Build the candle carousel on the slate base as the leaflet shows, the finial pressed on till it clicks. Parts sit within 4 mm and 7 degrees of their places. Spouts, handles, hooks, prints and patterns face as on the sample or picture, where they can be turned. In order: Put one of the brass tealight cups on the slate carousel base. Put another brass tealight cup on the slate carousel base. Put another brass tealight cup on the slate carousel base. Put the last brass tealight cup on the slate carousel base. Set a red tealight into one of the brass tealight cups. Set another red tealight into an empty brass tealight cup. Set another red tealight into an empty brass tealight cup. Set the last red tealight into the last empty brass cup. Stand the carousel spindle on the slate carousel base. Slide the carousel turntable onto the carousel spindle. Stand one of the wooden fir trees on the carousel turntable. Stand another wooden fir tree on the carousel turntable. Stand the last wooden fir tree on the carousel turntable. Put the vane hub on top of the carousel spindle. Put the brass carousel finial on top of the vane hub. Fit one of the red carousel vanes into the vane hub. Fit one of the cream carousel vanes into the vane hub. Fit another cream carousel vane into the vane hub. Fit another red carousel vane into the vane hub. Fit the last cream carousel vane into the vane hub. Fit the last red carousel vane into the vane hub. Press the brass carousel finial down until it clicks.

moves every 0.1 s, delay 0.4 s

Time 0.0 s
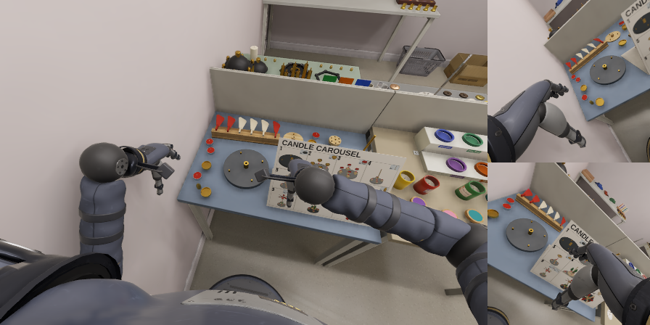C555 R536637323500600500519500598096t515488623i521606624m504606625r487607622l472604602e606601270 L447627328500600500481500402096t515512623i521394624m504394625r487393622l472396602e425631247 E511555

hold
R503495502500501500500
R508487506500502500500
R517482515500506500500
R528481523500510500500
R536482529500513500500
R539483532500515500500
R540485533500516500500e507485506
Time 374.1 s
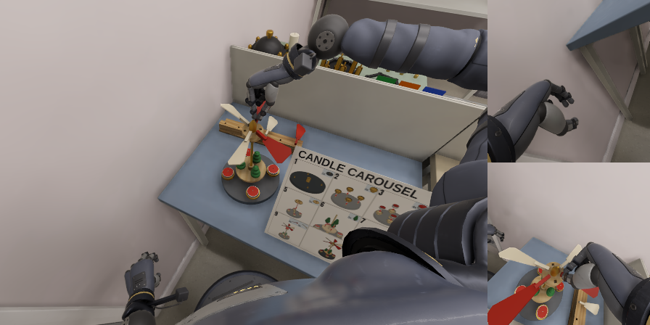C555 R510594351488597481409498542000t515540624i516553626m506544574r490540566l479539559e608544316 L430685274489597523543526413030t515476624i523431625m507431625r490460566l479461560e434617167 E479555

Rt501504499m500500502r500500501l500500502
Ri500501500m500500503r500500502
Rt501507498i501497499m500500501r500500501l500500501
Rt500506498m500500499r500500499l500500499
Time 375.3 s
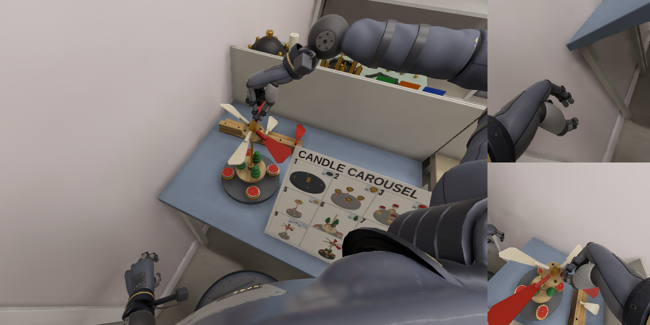C555 R510594351488597481409498542000t514539625i517551625m506544573r490540565l479539559e608544316 L430685274489597523543526413030t515476624i523431625m507431625r490460566l479461560e434617167 E479555

Rm500500501
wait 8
Rt500503499
Ri500502500
R499501500
R499503500i500501500
R499505501
R500507501
R500507500
R500507500
R500507500t501511497i501493497m500500497r500500498l500500499
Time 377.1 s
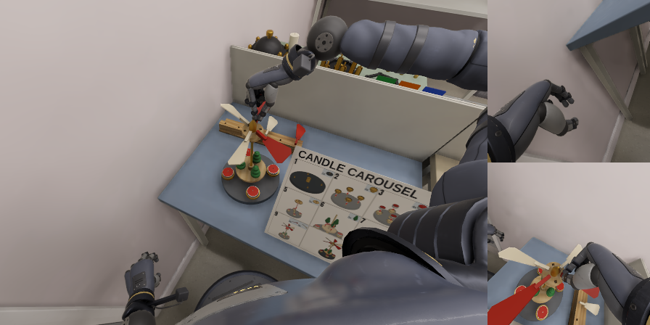C555 R509595352488597481409497542000t514539625i518550625m506544574r490540565l479539559e608544316 L430685274489597523543526413030t515476624i523431625m507431625r490460566l479461560e434617167 E479555

R501509500t501512497r500500497l500500497
R501509500m500500497
Rm500500497r500501498
Rr500501498l500501499
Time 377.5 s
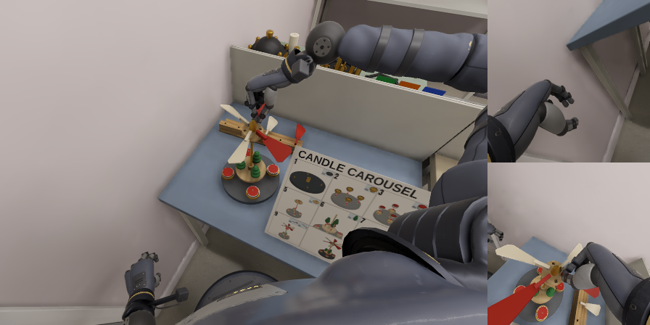C555 R509597352488597481409497542000t514539625i518549625m506544574r490540565l479539559e608545317 L430685274489597523543526413030t515476624i523431625m507431625r490460566l479461560e434617167 E479555

Rt502513497i500494498m500500498
hold
hold
hold
hold
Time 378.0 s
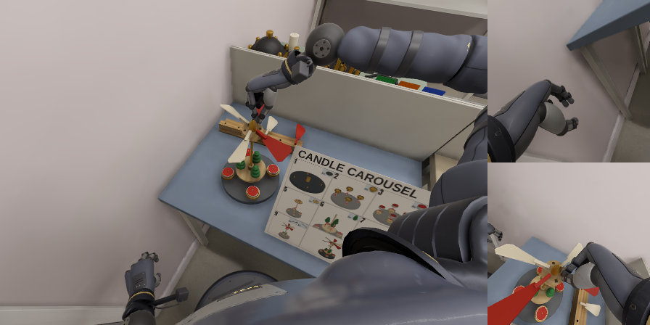C555 R509597353488597481409496542000t514538626i518548625m506544569r490541561l478540555e608546317 L430685274489597523543526413030t515476624i523431625m507431625r490460566l479461560e434617167 E479555

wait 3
R500504500t501506499i500496499
R500501500t500499500i500501500
R500501500t500499500
R500500500t500498500i499503501
R500495499t500497499i499505501
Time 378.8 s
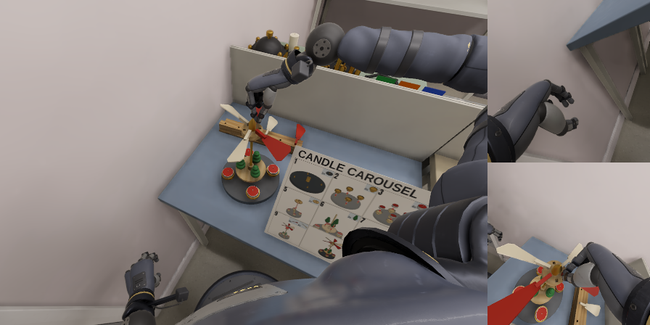C555 R509597353487597482409496542000t513540626i517550625m506544568r490541561l478540555e608546317 L430685274489597523543526413030t515476624i523431625m507431625r490460566l479461560e434617167 E479555

R501491498t501495499i499512501m500500502r500500501l500500501
R501493499i498512500m500500504r500500502l500500502
Rt501497499i499508499m500500504r500499503
Rt501500499r500499503l500500502
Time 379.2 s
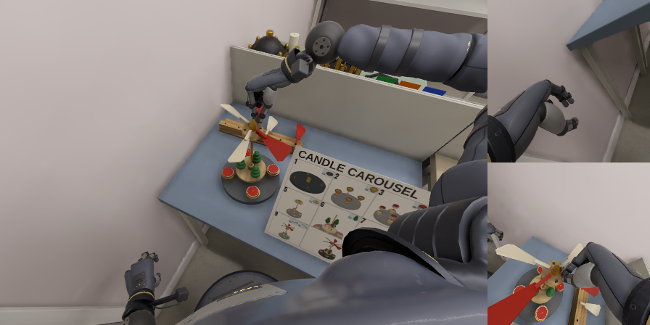C555 R509597352488597481409497542000t513537626i517549625m506544568r490541561l478540555e608545317 L430685274489597523543526413030t515476624i523431625m507431625r490460566l479461560e434616166 E479555

Ri500500501m500500502r500500502
Rt501506500i500497500r500500502l501499502
R500500499i501494500
Ri501493500
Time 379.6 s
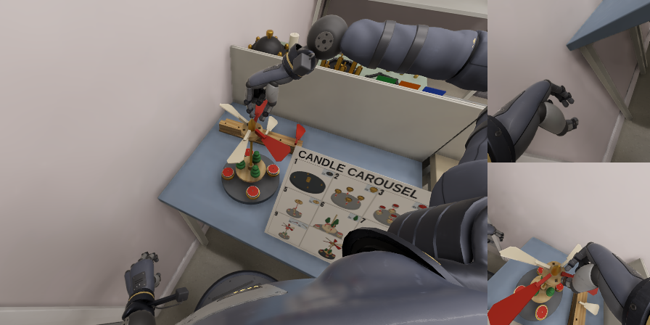C555 R509594352488597481409497542005t514532625i515561625m506544572r490541563l478540557e608545316 L430685274489597523543526413030t515476624i523431625m507431625r490460566l479461560e434616167 E479555

Rt500505500i501495500
Rt500505500i501494499
Rt500502500i500497500
Rt501505498i501493498m500500499r500500499l500500499
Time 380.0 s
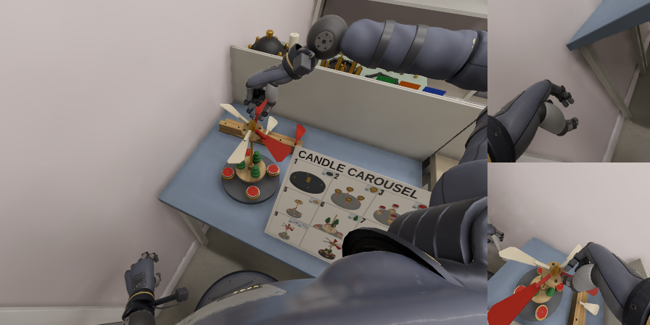C555 R509595352488597481409498542000t515537625i516557626m507544574r490540566l479539559e608545316 L430685274489597523543526413030t515476624i523431625m507431625r490460566l479461560e434617167 E479555

Rm500500497r500500497l500500497
Rt500505498
Rm500500497r500500497l500500498
R499502500m500500497r500501498l500501498
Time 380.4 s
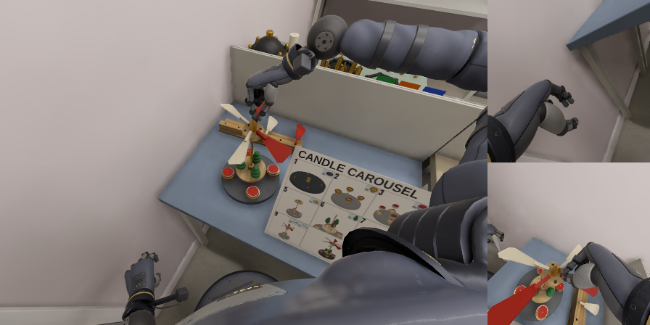C555 R509595352488597481409498542000t515540625i516553626m507544574r490540566l479539559e608545316 L430685274489597523543526413030t515476624i523431625m507431625r490460566l479461560e434617167 E479555

R499504500
R499506501r500501499
R500506501e500498500
R501507500t500504499i500496499
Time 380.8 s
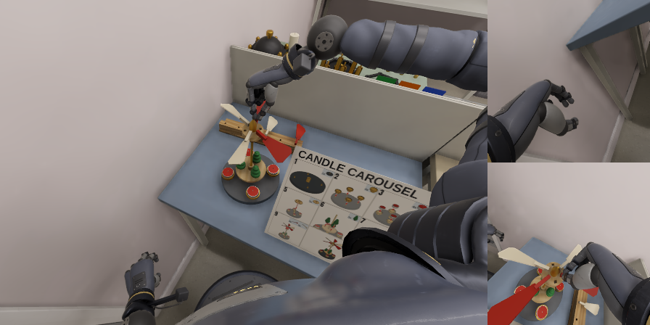C555 R509595352488597481409498542000t515540624i517552626m507544571r490540563l479539557e608545316 L430685274489597523543526413030t515476624i523431625m507431625r490460566l479461560e434617167 E479555

R500507500t501506498i501493498
R500509500t501512496i502487495m500500499r499500499l500500499
R501511500t502515495i503485494m500500497r499500497l500501498
R501512499
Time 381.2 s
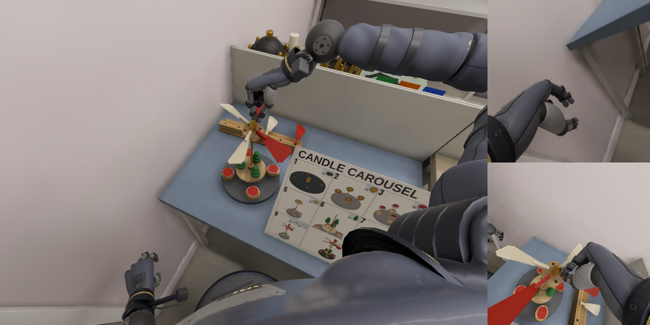C555 R509597352488597481409498542000t515541624i517551626m507544569r490541561l478540555e608545317 L430685274489597523543526413030t515476624i523431625m507431625r490460566l479461560e434617166 E479555

Rm500500497r500501497l500501498
Rl500500498
Rm500501498r500501498
R501511499r500501499
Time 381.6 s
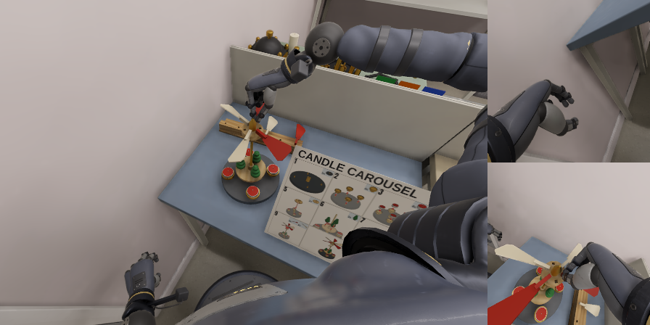C555 R509597353487598482409496542000t516541624i520550626m507544566r490541559l478541554e608545317 L430685274489597523543526413030t515476624i523431625m507431625r490460566l479461560e434617167 E479555

Rm500501499r500501499
hold
hold
hold
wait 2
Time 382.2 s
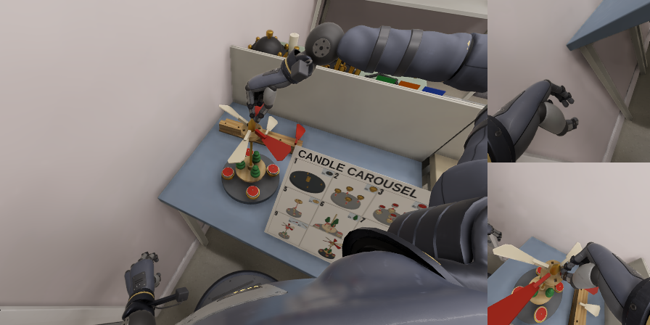C555 R509597353487597482409496542000t517542624i523550626m507545563r490543556l478541551e608545317 L430685274489597523543526413030t515476624i523431625m507431625r490460566l479461560e434617167 E479555

R501503498t499512496i496488495
R501495499t499503498i495498498m500499504r500499504l501500502
R501487501t499493500i495509500m500499508r500498508l501497505
R502481505t500490500i498512500m500500508r500499506l501498504
R506481514501500500500m500500506r500500502l500499503
R509485525502500500500m500500502r500500502l500500502
R513491537502501499500m500500502
R516496545503501499500m500499501r500500502l501500502e492498507
